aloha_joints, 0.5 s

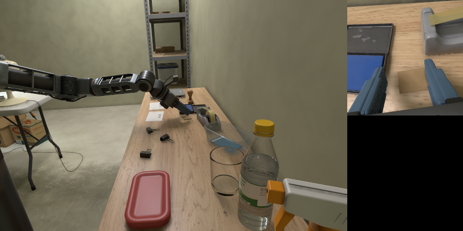R joints 26 65 80 83 142 55 -35, 595 -711 40, 16 -73 -67, -98 -22 -1, 55. Torso joints 253. Camera -290 -642 361, 93 -2 -36, -4 -100 -5
[0.452, 1.134, 1.397, 1.455, 2.479, 0.952, -0.611, 0.59, 0.253]

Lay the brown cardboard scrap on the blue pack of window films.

[0.466, 1.123, 1.400, 1.441, 2.495, 0.943, -0.618, 0.59, 0.253]
